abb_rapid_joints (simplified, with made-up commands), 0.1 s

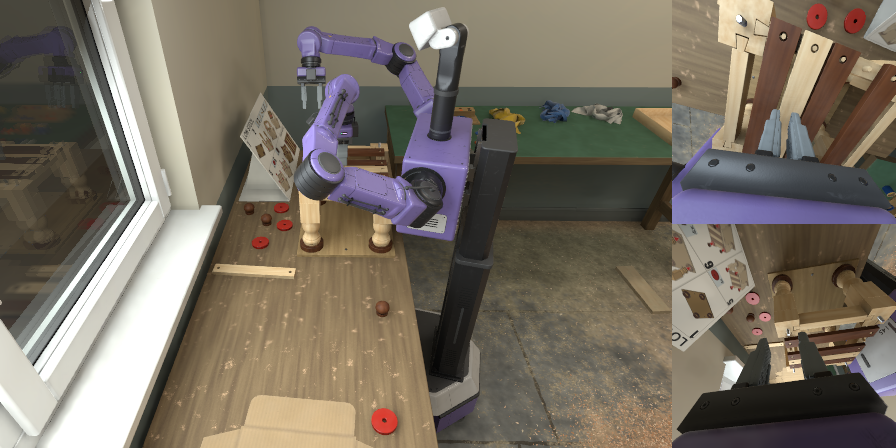R joints 138 41 62 82 110 114 73, 490 -167 342, -13 41 -90, -95 -31 0, 40. L joints 121 36 98 119 -12 -123 -27, 321 66 279, 0 -1 -100, 38 -92 1, 14. Torso joints 687. Base. Camera 14 1183 897, 22 -77 -60, -96 -28 0
T_ROB_R: MoveAbsJ [137.9,41.2,62.0,81.6,110.2,113.9,72.7], v10, fine, tool0;
T_ROB_R: g_MoveTo 40.1;
T_ROB_L: MoveAbsJ [121.0,36.3,98.0,119.1,-12.4,-123.0,-27.4], v10, fine, tool0;
T_ROB_L: g_MoveTo 13.9;
Set_torso [687.0];
Set_base [0.0,0.0,0.0];

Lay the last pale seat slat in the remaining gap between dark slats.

T_ROB_R: MoveAbsJ [138.0,41.1,62.0,81.4,110.1,114.1,72.5], v10, fine, tool0;
T_ROB_L: MoveAbsJ [124.5,41.0,92.5,116.0,-11.2,-124.9,-18.0], v300, fine, tool0;
Set_torso [685.6];
